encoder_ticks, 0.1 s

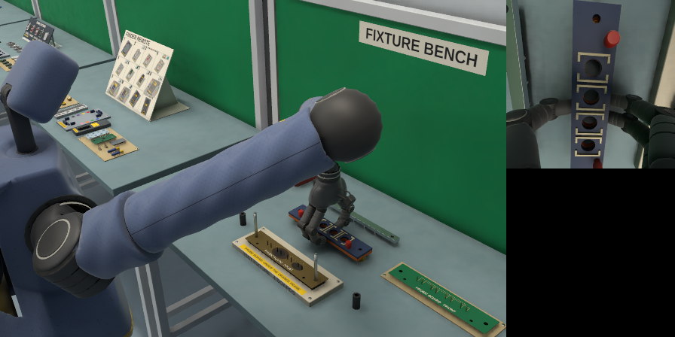R joints 125 32 -126 113 -64 20 -21, 716 -169 17, 0 0 -100, -99 -13 0, 48, tips 0 -36 161, 15 34 162, -15 34 162. Torso joints 466. Base. Camera -38 -1177 927, 41 77 -49, 87 -50 -5
3466,2411,614,3329,1318,2277,1807,48,0,-36,161,15,34,162,-15,34,162,466,0,0,2048

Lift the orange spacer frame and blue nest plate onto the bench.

3466,2411,614,3328,1318,2277,1807,33,0,-19,154,15,21,157,-15,21,157,466,0,0,2048
